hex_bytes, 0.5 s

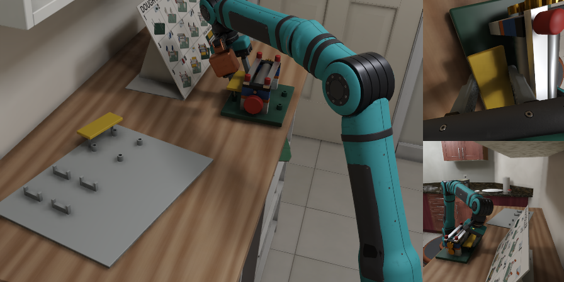R 131 744 1479, 36 93 -10, 89 -38 -26, 45. Camera 807, 3 55 84, 100 -6 0

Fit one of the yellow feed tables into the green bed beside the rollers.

8027F78048167E980374E
